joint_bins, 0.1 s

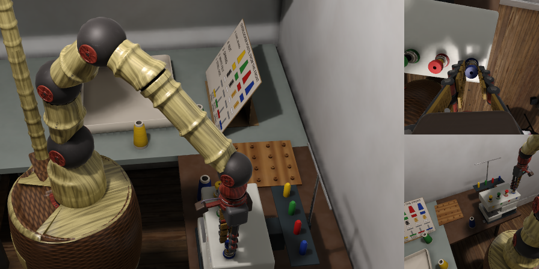R joints 55 1 31 100 0 48 -45, 318 -406 273, 0 1 -100, -18 -98 -1, 24. Torso joints 253. Base. Camera -168 -1185 1521, 33 65 -69, 89 -46 0

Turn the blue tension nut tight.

128 128 128 128 128 129 167 35 128 128 128 128
